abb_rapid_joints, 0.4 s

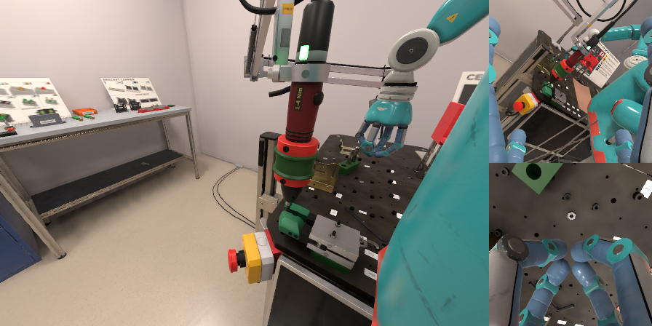R joints 34 130 -83 126 -76 39 16, 171 -571 946, 0 0 -100, -96 28 0, 11, tips 0 -13 121, 10 0 120, 0 12 120, -10 0 120. L joints 42 81 -45 116 -1 46 -96, 383 177 1176, 0 -100 1, 0 1 100, 126, tips 0 73 123, 73 0 123, 0 -73 123, -73 0 123. Torso joints 494. Base. Head -46 28. Camera 140 -66 1116, 62 -64 -46, -72 -70 0
T_ROB_R: MoveAbsJ [34.5,130.1,-82.5,126.1,-76.0,38.8,16.2], vmax, fine, tool0;
T_ROB_R: g_MoveTo 11.2;
T_ROB_R: Set_thumb [0.0,-13.0,120.5];
T_ROB_R: Set_index [9.9,0.0,119.7];
T_ROB_R: Set_middle [0.0,11.6,119.6];
T_ROB_R: Set_ring [-9.9,0.0,119.7];
T_ROB_L: MoveAbsJ [42.4,81.0,-45.4,116.5,-0.7,46.3,-96.0], vmax, fine, tool0;
T_ROB_L: g_MoveTo 126.1;
T_ROB_L: Set_thumb [0.0,72.7,123.1];
T_ROB_L: Set_index [72.8,0.0,123.1];
T_ROB_L: Set_middle [0.0,-72.8,123.1];
T_ROB_L: Set_ring [-72.8,0.0,123.1];
Set_torso [493.6];
Set_base [0.0,0.0,0.0];
Set_head [-45.8,27.5];

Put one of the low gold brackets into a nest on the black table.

T_ROB_R: MoveAbsJ [32.2,126.2,-83.6,124.6,-80.1,35.6,18.8], vmax, fine, tool0;
T_ROB_R: g_MoveTo 21.9;
T_ROB_R: Set_thumb [0.0,-18.2,122.8];
T_ROB_R: Set_index [17.9,0.0,123.4];
T_ROB_R: Set_middle [0.0,17.6,123.1];
T_ROB_R: Set_ring [-17.9,0.0,123.4];
T_ROB_L: MoveAbsJ [42.5,80.9,-45.5,116.5,-0.8,46.2,-95.9], vmax, fine, tool0;
